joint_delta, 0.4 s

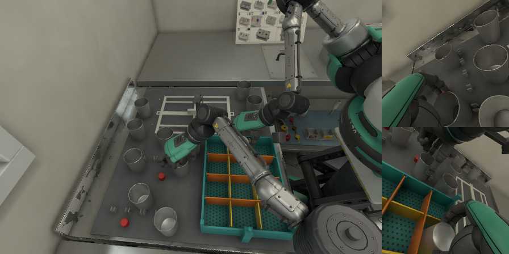R joints 143 17 -121 125 79 -73 120, 438 -19 81, 1 -3 -100, 96 -26 2, 44, tips 16 15 124, 24 74 126, 6 74 126, -10 43 56, -22 42 51. L joints 104 24 -92 85 56 -81 79, 638 57 75, 0 0 -100, -96 -26 0, 74, tips 15 -2 125, 23 -91 125, 6 -92 125, -10 -40 66, -22 -40 59. Torso joints 177. Base. Camera 533 397 624, 11 -66 -74, -99 -9 -7

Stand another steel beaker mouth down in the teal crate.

R498499499499498501501503t500498500i500502500m500502500r500500500l501500500 L499500500499500501500474t500486500i500515500m500515500r500500500l500500499 B500500500
